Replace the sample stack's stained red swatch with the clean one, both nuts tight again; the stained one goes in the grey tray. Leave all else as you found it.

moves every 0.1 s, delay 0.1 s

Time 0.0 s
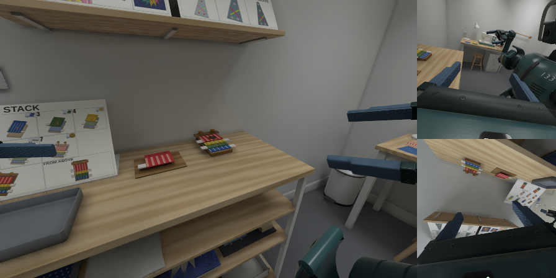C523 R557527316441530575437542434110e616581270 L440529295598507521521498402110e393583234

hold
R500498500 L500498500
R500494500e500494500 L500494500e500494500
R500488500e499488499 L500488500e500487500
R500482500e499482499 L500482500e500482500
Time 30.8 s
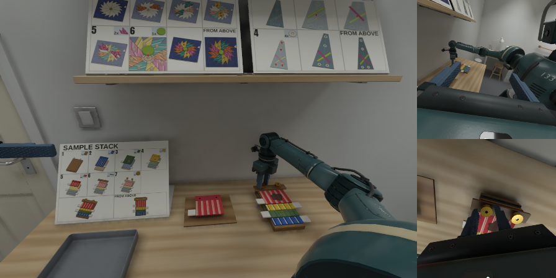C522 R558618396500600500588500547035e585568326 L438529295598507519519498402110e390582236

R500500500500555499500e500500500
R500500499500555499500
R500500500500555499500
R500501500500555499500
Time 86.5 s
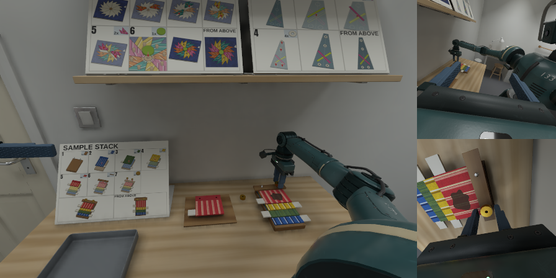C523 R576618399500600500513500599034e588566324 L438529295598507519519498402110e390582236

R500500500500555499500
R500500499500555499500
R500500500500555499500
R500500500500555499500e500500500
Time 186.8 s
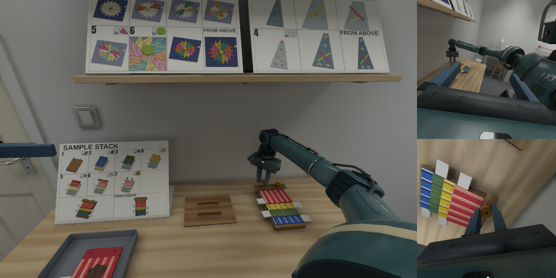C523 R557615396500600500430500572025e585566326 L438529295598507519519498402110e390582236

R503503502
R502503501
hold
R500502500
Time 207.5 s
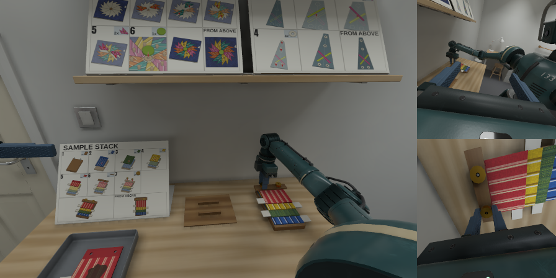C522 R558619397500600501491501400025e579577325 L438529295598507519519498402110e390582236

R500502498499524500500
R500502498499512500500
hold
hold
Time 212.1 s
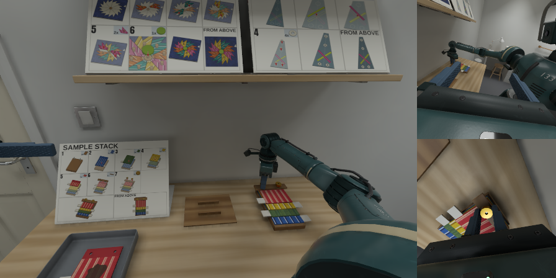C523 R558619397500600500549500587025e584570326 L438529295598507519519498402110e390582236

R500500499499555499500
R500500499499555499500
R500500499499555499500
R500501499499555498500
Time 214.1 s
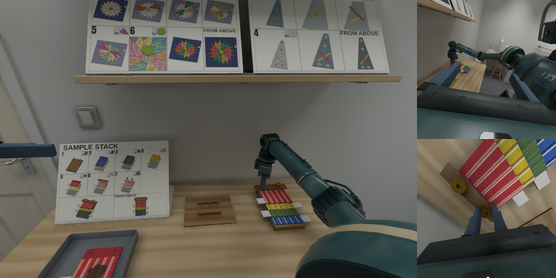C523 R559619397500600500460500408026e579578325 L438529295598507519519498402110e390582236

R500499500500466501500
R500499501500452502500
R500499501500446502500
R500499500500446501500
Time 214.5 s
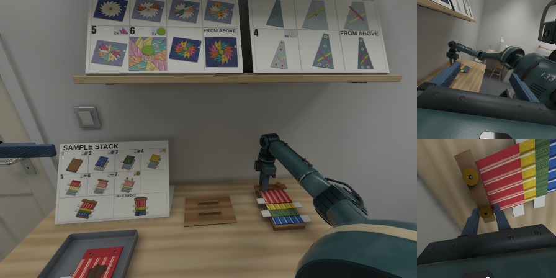C523 R558619397500600499517500401034e580576325 L438529295598507519519498402110e390582236

R500499500501445501500
R500500500500445502500
R500500500500445502500
R500500500500445501500e505492500
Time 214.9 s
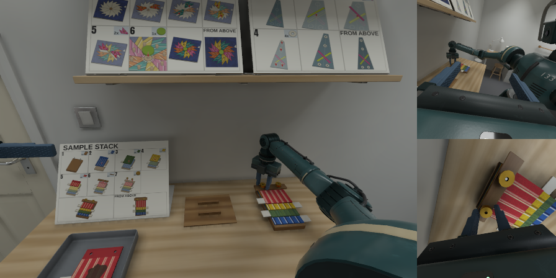C522 R558619397500600500578500438034e581574325 L438529295598507519519498402110e390582236

R500500500500445501500
R500499501500445502500
R500500500500445502500
R500500500501445501500
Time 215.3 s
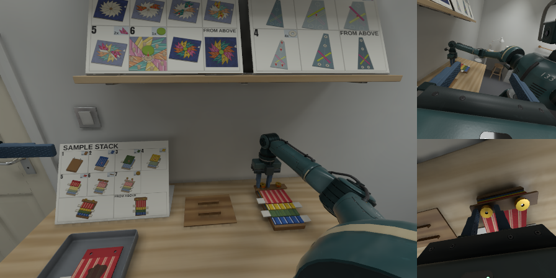C522 R558619397500600499596500527034e583571326 L438529295598507519519498402110e390582236

R500500500501445501500
R500500500500445501500
R500500500500445501500
R500500500500445501500
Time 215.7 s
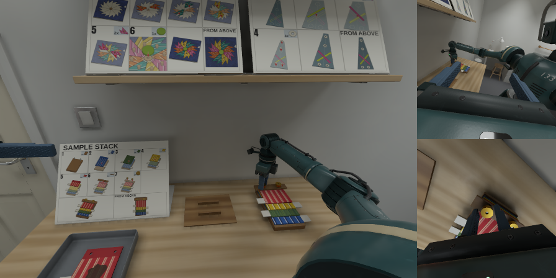C522 R558619397500600500544500590034e584570326 L438529295598507519519498402110e390582236

R500499500500445502500
R500500500500446502500
R500500500501445501500
R500500500501449501500
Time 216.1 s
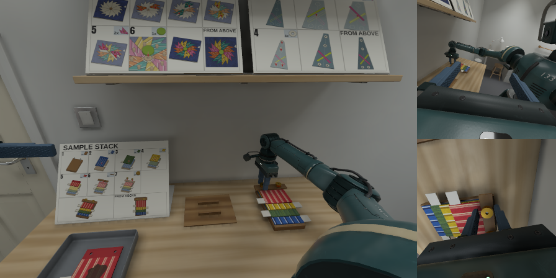C522 R558619397500600500463500593034e584569326 L438529295598507519519498402110e390582236

R500500500500468501500
R500500501500489500500
R500500500
R500500500500500500486
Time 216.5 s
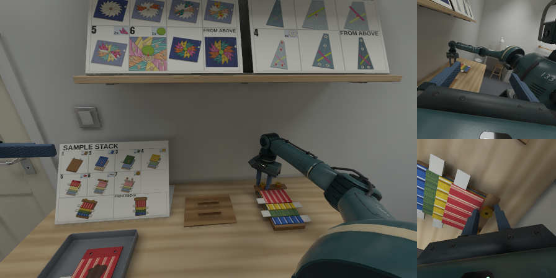C522 R558619397500600500430500572034e584568326 L438529295598507519519498402110e390582236

hold
hold
hold
R500500500500504500500
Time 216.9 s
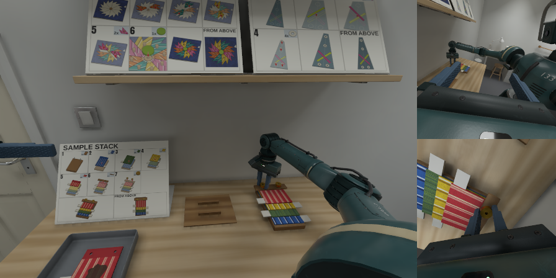C523 R558619397500600500430500571025e584568326 L438529295598507519519498402110e390582236

R500500500500524499494e501498500
R500500500500544499500
R500500500499553499500
R500500499499555499500
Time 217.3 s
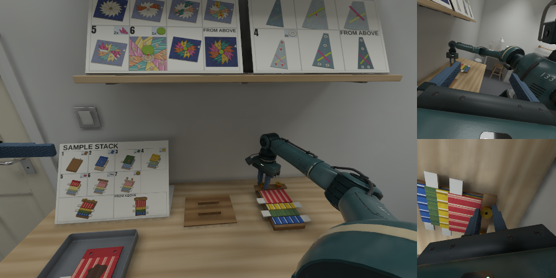C522 R558619397500600500469500595025e585568326 L438529295598507519519498402110e390582236

R500500499499555498500
R500500499499555498500
R500501499499555499500
R500501499499555499500
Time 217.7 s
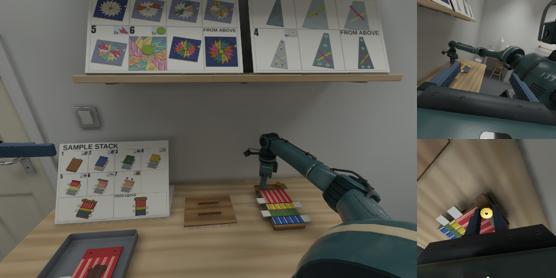C523 R558619397500600500550500587025e584570326 L438529295598507519519498402110e390582236

R500501499499555499500
R500501499499555499500
R500501499499555498500
R500501499499555498500
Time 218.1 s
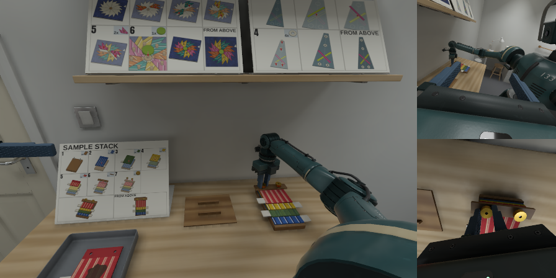C523 R558619397500600500595500532025e583572326 L438529295598507519519498402110e390582236

R500501498500554499500e500503499
R500501498500554499500
R500501499499555499500
R500501499499552499500
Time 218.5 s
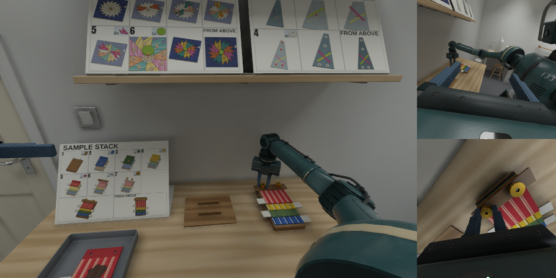C524 R560615396499600500582501442025e583570324 L440525293598507520520498402110e393579233

R500501499499539498500
R500501499499526499500
R499501499499520499500
R499501499499518499500
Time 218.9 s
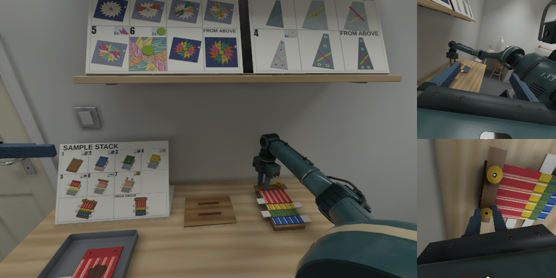C524 R560615396500600500540500408025e582572324 L440525293598507520520498402110e393579233

R499501499499518500500
R500501499499517500500
R500501499499510500500
hold
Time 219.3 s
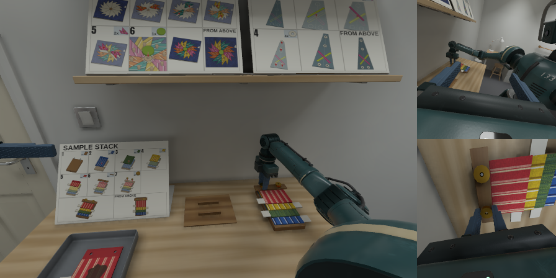C524 R560615396500600500516500401025e582573324 L440525293598507520520498402110e393579233

hold
R499501499499508500500
R499501499499515499500e500499500
R499501499499511500500
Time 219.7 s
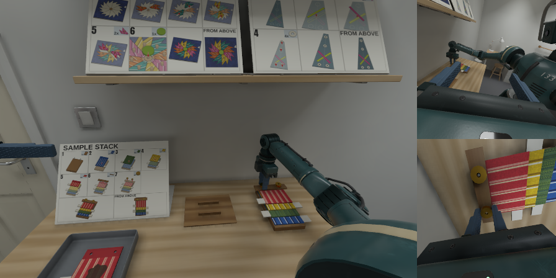C524 R560615396500600500507500400025e582573324 L440525293598507520520498402110e393579233

hold
hold
R500500500500500500500
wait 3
R500500500500500500511
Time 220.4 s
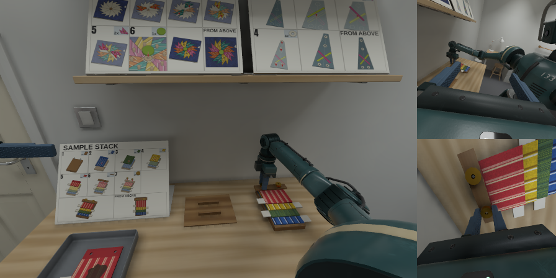C523 R559619397500600500500500400025e580576325 L438529295598507519519498402110e390582236

hold
hold
hold
hold
R500496500
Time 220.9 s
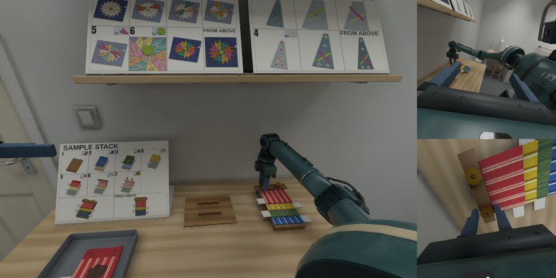C523 R559619397500600500500500400036e580576325 L438529295598507519519498402110e390582236

R499491499500499500540
R499490500501493500540
R500492501503483500540
R501492502506474500540
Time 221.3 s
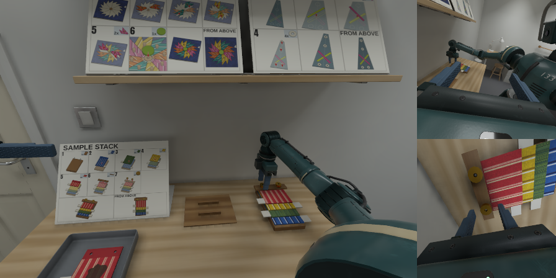C522 R558615397500600502513502401060e581575325 L438529295598507519519498402110e390582236

R501490503508467499540
R503490502509463498540
R505493502509462497532
R508495502509461495500
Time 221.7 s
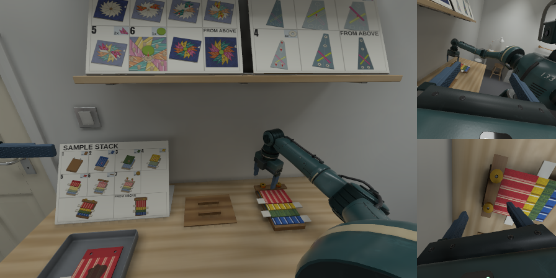C522 R560612398499599515562512423096e589572321 L438529295598507519519498402110e390582236

R510497501509461494500
R511498500509463493500
R512498501509463491500e523479485
R510498501508466491500e519477488
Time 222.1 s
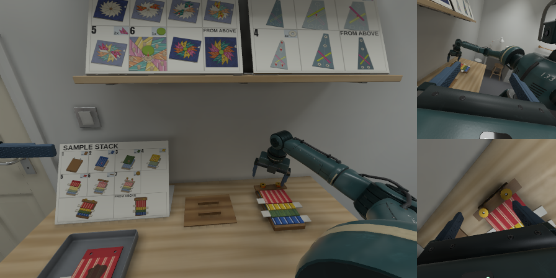C523 R564611398498596528595510471110e599565315 L438529295598507519519498402110e390582236

R508499500507471492500e516478489
R506499500505479494500e511481493
R504499501503487495500
R502500501502493497500
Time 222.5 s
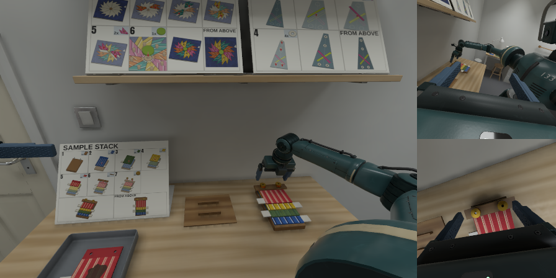C522 R567611398498594535600501505110e603558312 L438529295598507519519498402110e390582236

hold
hold
hold
R500505499
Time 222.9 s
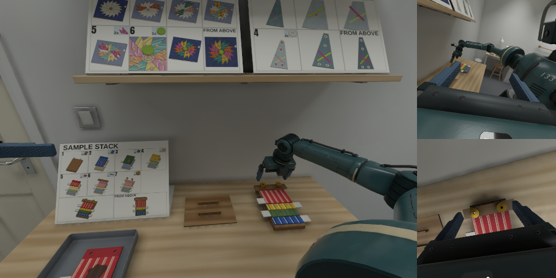C522 R567611398498593536600500507110e604557312 L438529295598507519519498402110e390582236

R500511498
R500514499
R501515499
R501514499
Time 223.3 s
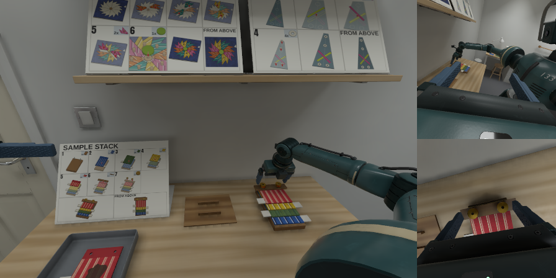C522 R567616397498593536600500507110e604558311 L438529295598507519519498402110e390582236

R500510499
R500506500
R500502500
hold
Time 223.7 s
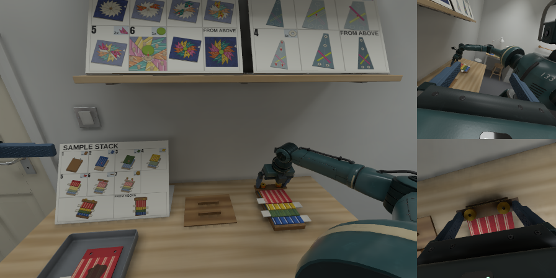C523 R567619397497593536600500507110e604559311 L438529295598507519519498402110e390582236

R500500500500500500483
R500500500
hold
hold
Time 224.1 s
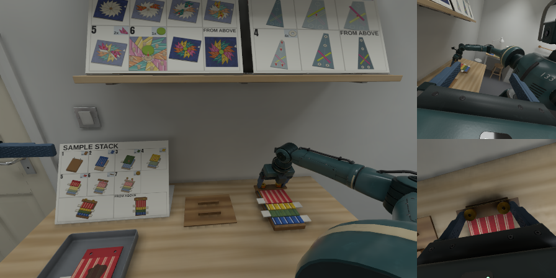C523 R567619397498593536600500507097e604559311 L438529295598507519519498402110e390582236

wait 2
R500500504500500500506
R499500508
R499500513
R498501516
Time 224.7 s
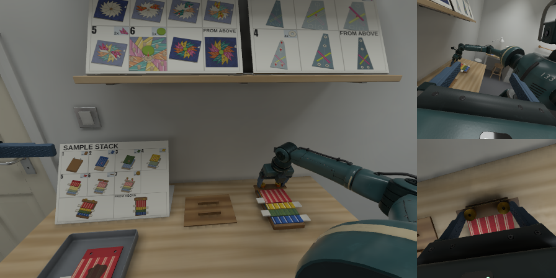C522 R567619399498594535600500507097e602562312 L438529295598507519519498402110e390582236

R498501517500499501500
R497502519
R497502520
R497502519
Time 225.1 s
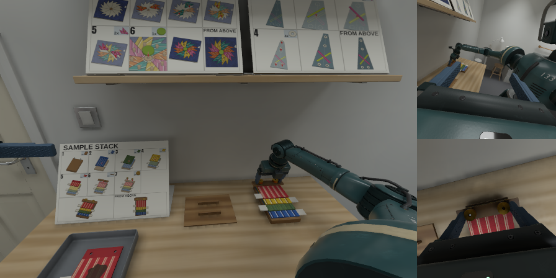C522 R566619407497594535600500508097e594571318 L438529295598507519519498402110e390582236

R497503518
R497503516500499501500
R497503512
R498503508
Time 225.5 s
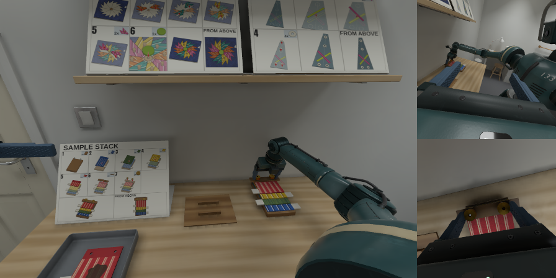C522 R565619414497593535600500509097e588573322 L438529295598507519519498402110e390582236

R499503505
hold
hold
hold
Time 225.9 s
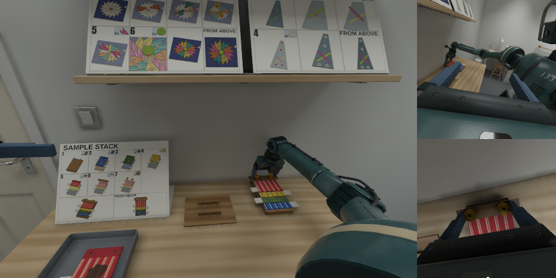C522 R565619416496594535600500510097e586573323 L438529295598507519519498402110e390582236

R500501501500500500500
hold
hold
hold
R500500500
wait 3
R500500500500500500513
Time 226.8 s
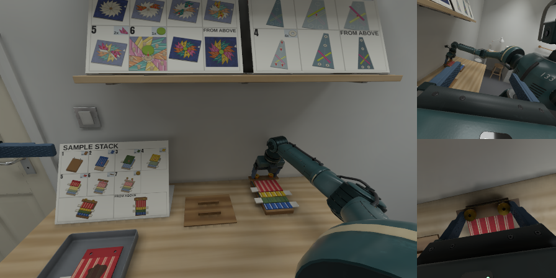C523 R565618415496594535600500510097e586573323 L438529295598507519519498402110e390582236

hold
hold
hold
hold
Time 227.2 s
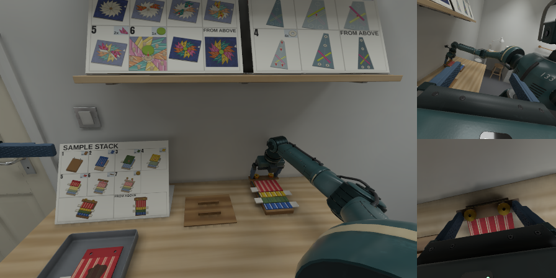C523 R565618415496594535600500510110e586573323 L438529295598507519519498402110e390582236

R500498501
R500495501
R500491501
R501486500
R501480497500501499500
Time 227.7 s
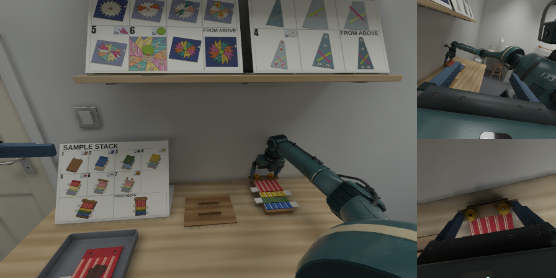C523 R565616416496594535600500510110e586572323 L438529295598507519519498402110e390582236

R502477492500501498500
R505479482499500497500
R508483472499500497500
R511484465499500497500
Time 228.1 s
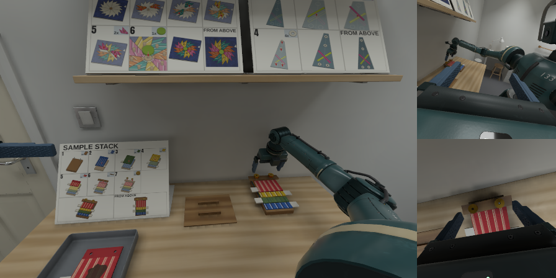C523 R566607410500594535600497509110e594567319 L438529295598507519519498402110e390582236

R511483462500501497500
R507484465500500497500
R504486468499499498500e516417481
R504487470499500498500
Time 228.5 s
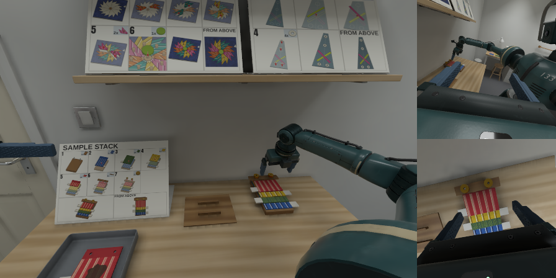C523 R571601394504594534599492508110e606539309 L438529295598507519519498402110e390582236

R510486465499501498500
R512486459498501498500
R512487462498501498500
R509489468499500498500
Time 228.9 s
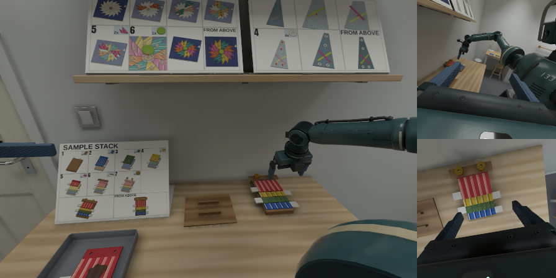C523 R574596379508594533599490507110e607520300 L438529295598507519519498402110e390582236

R506493478499500498500
R504495486
R502498493
hold
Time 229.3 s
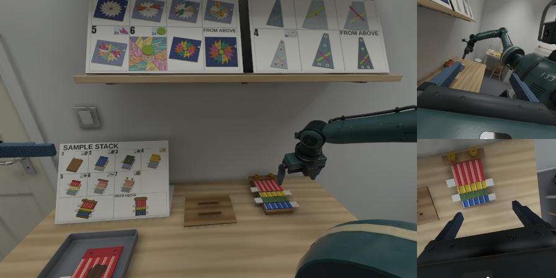C522 R577592369510594532599487507110e607512292 L438529295598507519519498402110e390582236

hold
hold
hold
hold
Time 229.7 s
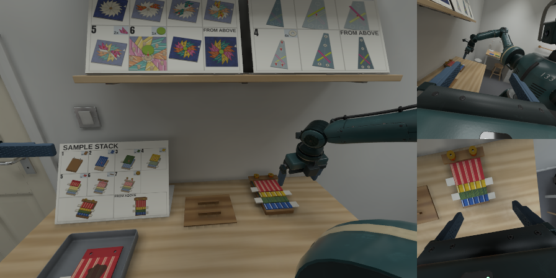C523 R578592368510594531599487507110e607511291 L438529295598507519519498402110e390582236

hold
hold
hold
hold
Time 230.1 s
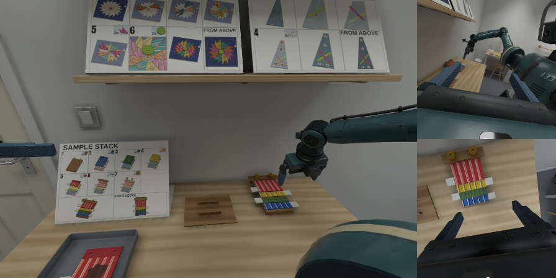C523 R578592368510594531599487507110e607511291 L438529295598507519519498402110e390582236

done
